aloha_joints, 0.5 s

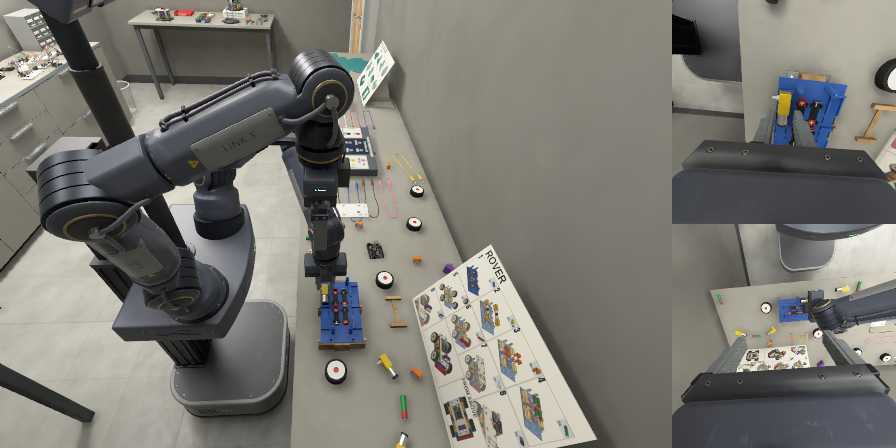R joints -20 8 1 68 -20 110 16, 386 -224 479, 0 0 -100, 0 100 0, 110. L joints -34 56 12 89 -31 53 -25, 405 -109 93, 0 -1 -100, 100 2 0, 26. Torso joints 524. Base. Camera 379 -607 853, 7 70 -71, 100 -5 4
[-0.587, 0.984, 0.203, 1.562, -0.549, 0.919, -0.428, 0.24, -0.355, 0.133, 0.023, 1.195, -0.349, 1.927, 0.273, 1.00, 0.524, 0.000, 0.000, 0.000]

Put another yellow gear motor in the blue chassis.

[-0.599, 0.785, 0.092, 1.720, -0.430, 0.905, -0.051, 0.60, -0.354, 0.133, 0.023, 1.195, -0.349, 1.926, 0.273, 1.00, 0.524, 0.000, 0.000, 0.000]
